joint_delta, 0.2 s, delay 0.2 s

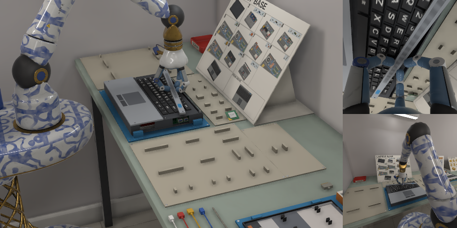R joints -24 28 -32 105 18 52 -6, 504 -15 32, -1 -1 -100, 98 -18 -1, 22, tips 0 -21 132, 15 9 131, -15 9 132. Torso joints 448. Base. Camera -65 -1623 832, 29 84 -46, 94 -34 -3

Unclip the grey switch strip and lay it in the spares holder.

R498493497496495510504485t500502499i499498499m501498499 B500500500
